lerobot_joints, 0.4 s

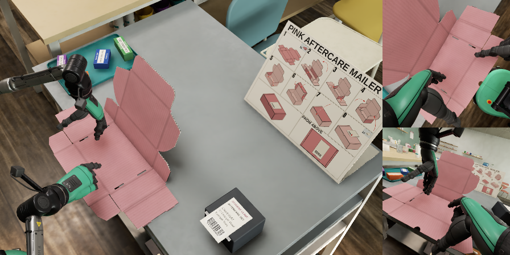R joints 39 59 -53 136 19 -56 77, 455 -74 891, 22 40 -89, 96 6 26, 72, tips 15 -12 123, 15 106 124, 6 43 74, -10 40 67, -21 39 60. L joints 71 14 -48 72 55 -110 21, 526 66 915, -58 19 -79, -73 32 61, 96, tips 15 12 123, 21 -106 124, 4 -106 126, -13 -106 122, -28 -104 102. Torso joints 228. Base. Camera 324 -758 1895, 38 50 -78, 80 -60 0
{"right_j1.pos": 38.8, "right_j2.pos": 58.6, "right_j3.pos": -52.7, "right_j4.pos": 135.7, "right_j5.pos": 18.6, "right_j6.pos": -55.8, "right_j7.pos": 76.8, "right_grip.pos": 75, "right_thumb_x.pos": 15.3, "right_thumb_y.pos": -12.3, "right_thumb_z.pos": 123.0, "right_index_x.pos": 15.1, "right_index_y.pos": 105.9, "right_index_z.pos": 123.5, "right_middle_x.pos": 6.2, "right_middle_y.pos": 43.4, "right_middle_z.pos": 74.3, "right_ring_x.pos": -10.3, "right_ring_y.pos": 40.0, "right_ring_z.pos": 66.5, "right_little_x.pos": -21.4, "right_little_y.pos": 39.1, "right_little_z.pos": 59.9, "left_j1.pos": 71.5, "left_j2.pos": 13.5, "left_j3.pos": -48.3, "left_j4.pos": 72.4, "left_j5.pos": 55.0, "left_j6.pos": -110.3, "left_j7.pos": 21.1, "left_grip.pos": 100, "left_thumb_x.pos": 14.9, "left_thumb_y.pos": 12.4, "left_thumb_z.pos": 122.9, "left_index_x.pos": 21.2, "left_index_y.pos": -105.9, "left_index_z.pos": 124.2, "left_middle_x.pos": 4.3, "left_middle_y.pos": -106.1, "left_middle_z.pos": 125.6, "left_ring_x.pos": -12.8, "left_ring_y.pos": -106.5, "left_ring_z.pos": 121.6, "left_little_x.pos": -28.1, "left_little_y.pos": -104.4, "left_little_z.pos": 102.2, "t1.pos": 227.6, "forward.pos": 0.0, "left.pos": 0.0, "turn_left.pos": 0.0}

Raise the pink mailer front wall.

{"right_j1.pos": 38.9, "right_j2.pos": 58.6, "right_j3.pos": -52.7, "right_j4.pos": 135.8, "right_j5.pos": 18.7, "right_j6.pos": -55.9, "right_j7.pos": 76.8, "right_grip.pos": 75, "right_thumb_x.pos": 15.1, "right_thumb_y.pos": -12.3, "right_thumb_z.pos": 123.1, "right_index_x.pos": 15.0, "right_index_y.pos": 106.0, "right_index_z.pos": 124.0, "right_middle_x.pos": 6.2, "right_middle_y.pos": 43.3, "right_middle_z.pos": 74.7, "right_ring_x.pos": -10.3, "right_ring_y.pos": 40.1, "right_ring_z.pos": 66.5, "right_little_x.pos": -21.0, "right_little_y.pos": 39.1, "right_little_z.pos": 59.7, "left_j1.pos": 79.4, "left_j2.pos": 8.4, "left_j3.pos": -54.1, "left_j4.pos": 56.6, "left_j5.pos": 61.6, "left_j6.pos": -111.2, "left_j7.pos": 17.0, "left_grip.pos": 100, "left_thumb_x.pos": 15.1, "left_thumb_y.pos": 12.0, "left_thumb_z.pos": 123.1, "left_index_x.pos": 21.2, "left_index_y.pos": -106.2, "left_index_z.pos": 123.7, "left_middle_x.pos": 4.3, "left_middle_y.pos": -106.1, "left_middle_z.pos": 125.7, "left_ring_x.pos": -12.4, "left_ring_y.pos": -105.8, "left_ring_z.pos": 122.2, "left_little_x.pos": -28.1, "left_little_y.pos": -104.4, "left_little_z.pos": 102.2, "t1.pos": 227.2, "forward.pos": 0.1, "left.pos": 0.0, "turn_left.pos": 0.0}
